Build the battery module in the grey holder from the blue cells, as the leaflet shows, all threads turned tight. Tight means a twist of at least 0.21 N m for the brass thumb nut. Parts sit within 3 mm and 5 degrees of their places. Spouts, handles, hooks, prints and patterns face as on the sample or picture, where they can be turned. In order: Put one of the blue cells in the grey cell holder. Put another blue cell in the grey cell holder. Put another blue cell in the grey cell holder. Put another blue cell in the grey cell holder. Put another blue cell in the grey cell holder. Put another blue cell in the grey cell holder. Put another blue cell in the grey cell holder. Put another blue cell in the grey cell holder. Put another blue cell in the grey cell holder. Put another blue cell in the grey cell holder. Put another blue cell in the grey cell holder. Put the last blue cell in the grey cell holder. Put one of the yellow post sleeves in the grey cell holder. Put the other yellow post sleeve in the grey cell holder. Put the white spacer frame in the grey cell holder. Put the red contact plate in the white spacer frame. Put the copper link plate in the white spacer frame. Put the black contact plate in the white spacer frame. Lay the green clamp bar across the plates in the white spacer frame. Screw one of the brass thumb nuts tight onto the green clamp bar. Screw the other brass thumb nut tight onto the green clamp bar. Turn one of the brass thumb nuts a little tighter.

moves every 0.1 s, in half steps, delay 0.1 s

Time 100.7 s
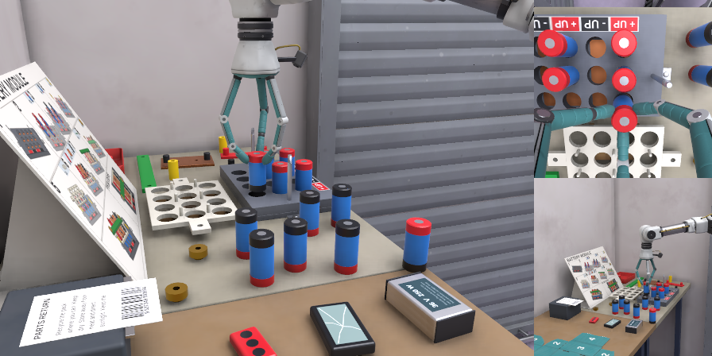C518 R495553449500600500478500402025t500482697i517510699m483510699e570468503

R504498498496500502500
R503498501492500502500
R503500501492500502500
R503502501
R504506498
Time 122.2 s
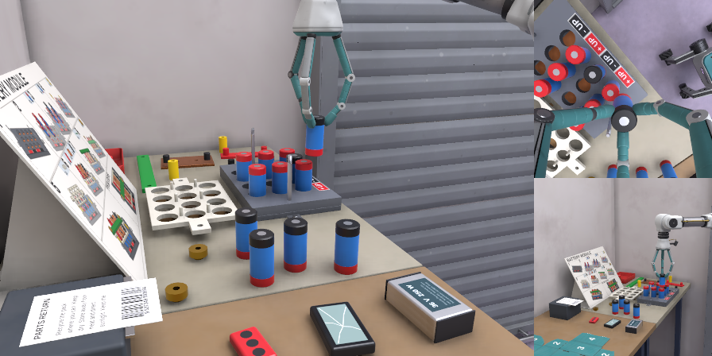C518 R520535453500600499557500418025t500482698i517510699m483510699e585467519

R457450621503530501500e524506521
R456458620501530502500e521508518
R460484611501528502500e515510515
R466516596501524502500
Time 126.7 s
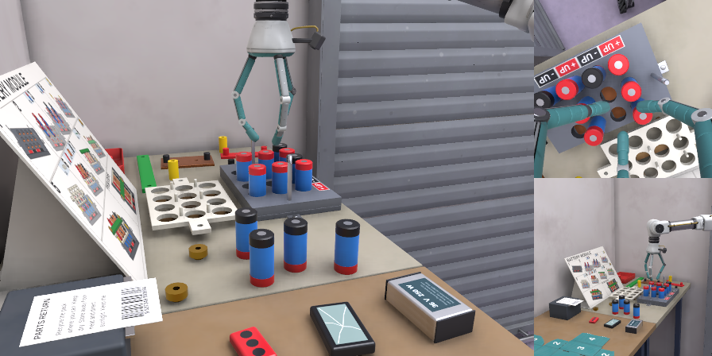C518 R501545453499600499432498427040t500474699i523513699m477513699e576465509

R478500349500630500500e442468384
R478500349498628501500e445472376
R478504349498628501500e452478372
R478510354498626501500e454488368
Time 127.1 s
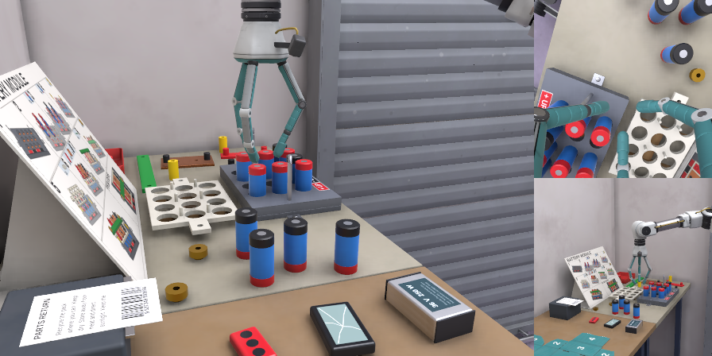C518 R497545428499600500400499493040t500473699i523513699m477513699e566459489

R481522372498612501500e461500381
R486534395498592501500e469510401
R491540430498560501500e478514431
R496536462498534501500e485516463
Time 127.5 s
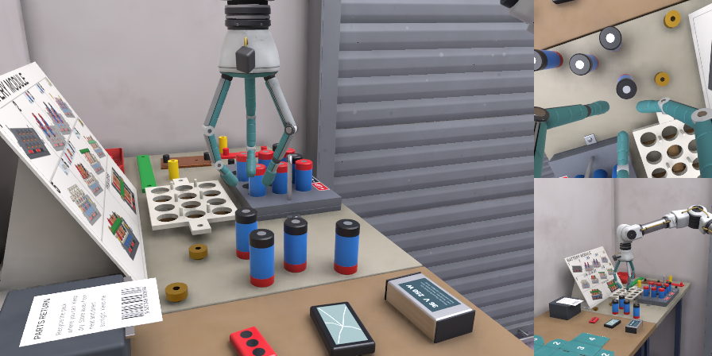C518 R493549406500600501417499556040t500473699i523513699m477513699e559457468

R499524485
hold
hold
hold
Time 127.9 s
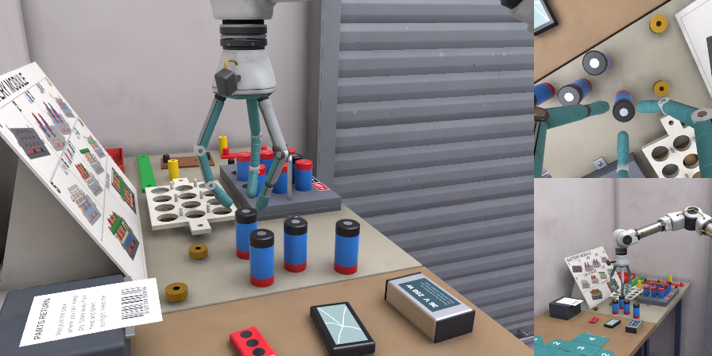C518 R492554401500600500426500568040t500473699i523513699m477513699e558459463

R504498498500500500500
hold
R504504498
R504516500
R504528500
R503534501
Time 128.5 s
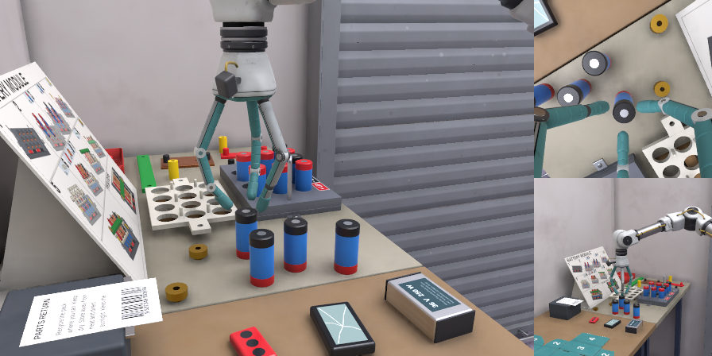C518 R493555401500600500426500568040t500473699i523513699m477513699e557459463

R502528499t500504500i496498500m504498500
R502518499
Rt500504500i496498500m504498500
Rt500504500i496498500m504498500
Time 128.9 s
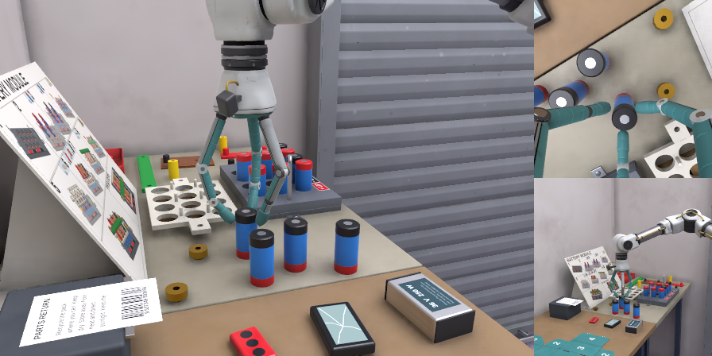C518 R493561401500600500426500568034t500476699i520512699m480512699e556462463

Rt500505499i492495498m507496498
Rt500513495i482489493m517490493
R504492498t500519493i474485489m526485489
R504480498m524486490
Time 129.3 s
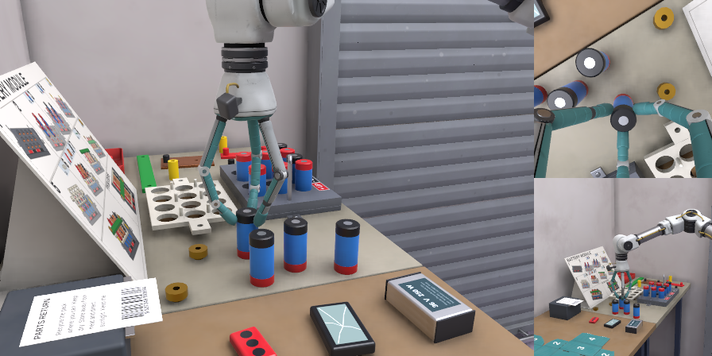C518 R493561401500600500426500568027t500480699i518510699m483510699e556462463

R505458504t500519493i474485488m525486489
R507432517t500519493i473484488m526485489
R510420545e522464534
R515424578t500521493i470482486m529484487
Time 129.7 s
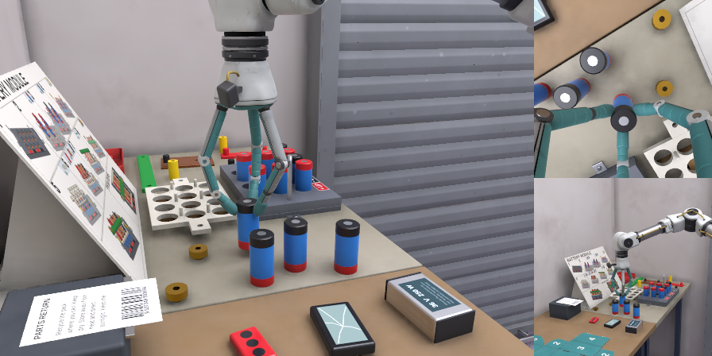C518 R493556402500600500426500568025t500481698i517510699m483510698e557460465

R522436608
R525448627
R526454633e548484601
R526458633
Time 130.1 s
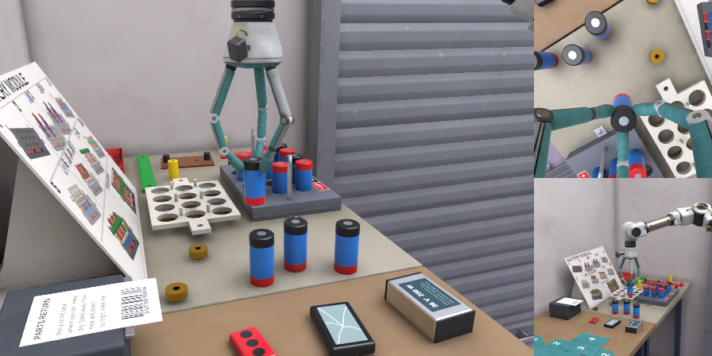C518 R495545418499600500426500567025t500482698i517510699m483510698e564454478

R527458630
R528458632e549522603
R527460630e549530599
R527466626e548530588
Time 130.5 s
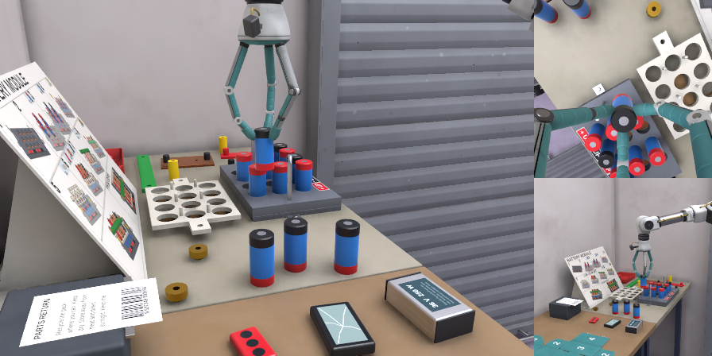C518 R499538441499600499426500568025t500482698i517510699m483510698e573453496

R521488606e540528569
R518522578e525534552
R511558548i471481486m530484487e508552541
R506584524e495560530
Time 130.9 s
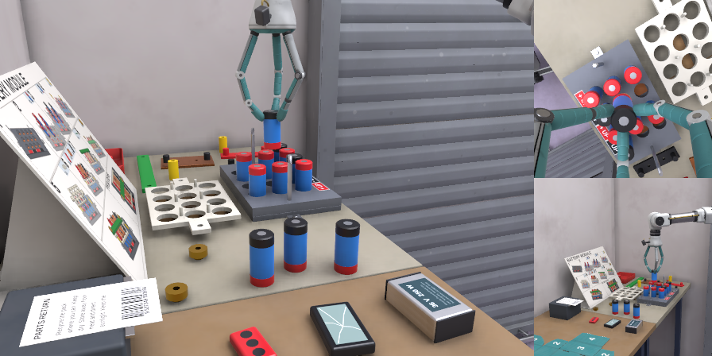C518 R503536460499600499426500567025t500482698i517510699m483510698e581458510

R504584507
R502566499
R503540496
hold
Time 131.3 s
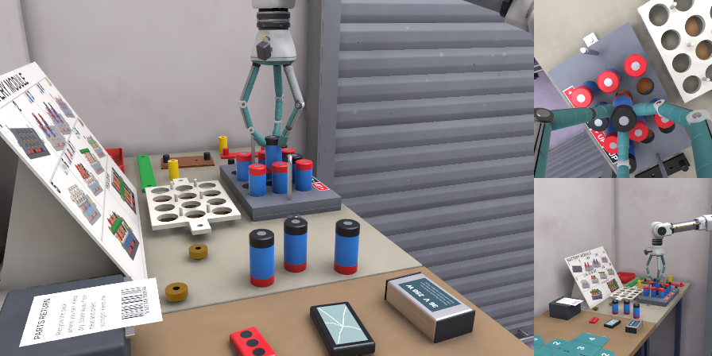C518 R503550463500600500426500568025t500481698i517510699m484510698e580466514

R504506498
R504498498
hold
hold
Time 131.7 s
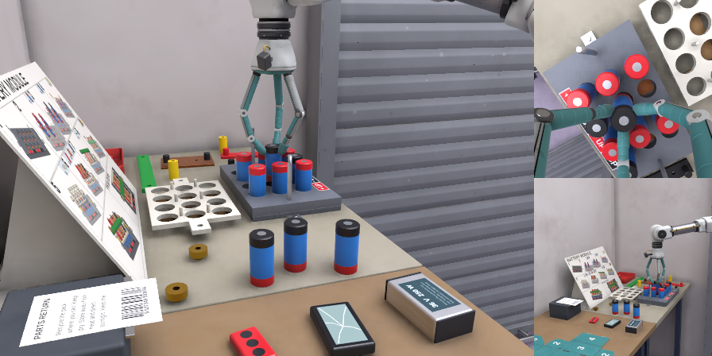C518 R503553463500600500426500568025t500481698i517510699m484510698e580467514

R501498497501500502500
R501502497503500505500
R503508496
R504514498
R504518498
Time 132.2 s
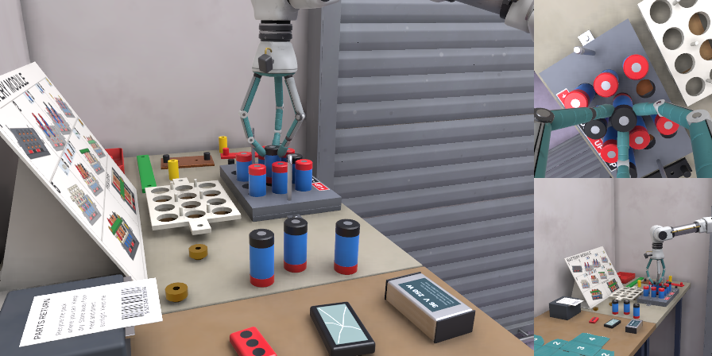C518 R503553463498600501426498568025t500481698i517510699m484510698e580467514

R502522499
R502520499
R502514499
R504506498i469482485m529484487
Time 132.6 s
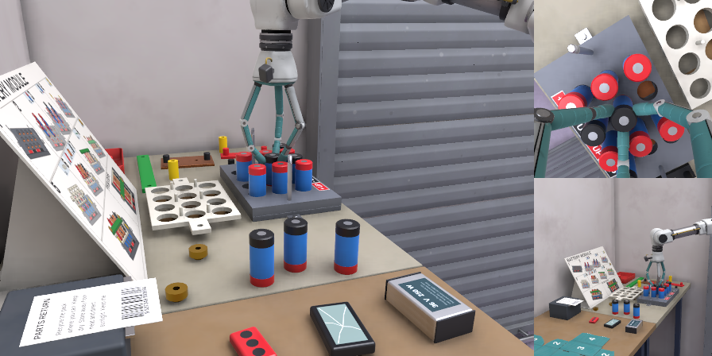C518 R503558463497600501426497568025t500481698i517510699m484510698e579469514

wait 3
Rt500515495i477486490m522488491
R501496497t500505499i492495498m508496498
Rt500499500i501500500m499500500
R501494497t500499500i501501500m499501500
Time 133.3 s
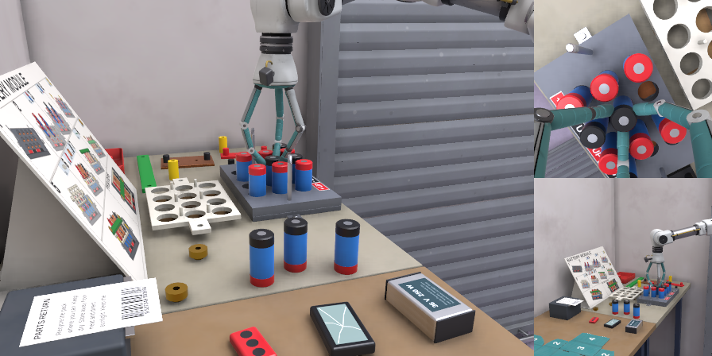C518 R503559463497600501426497568027t500481698i518510699m483510699e579470515

R504482498t500499500i501501500m499501500
R504466495t500501500i499500500m501500500e503486496
R508436485t500498500i502501500m498501500e502474490
R514414466e500462482
